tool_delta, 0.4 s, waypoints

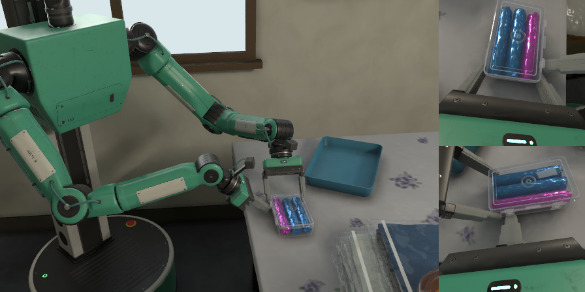R 108 727 980, 74 67 7, 10 0 -100, 0. L 173 727 1017, 4 76 -65, -100 0 -7, 92. Camera 1470, -1 47 88, 100 3 0

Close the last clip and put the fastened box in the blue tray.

R495499476500500500519 L499501499500499500491
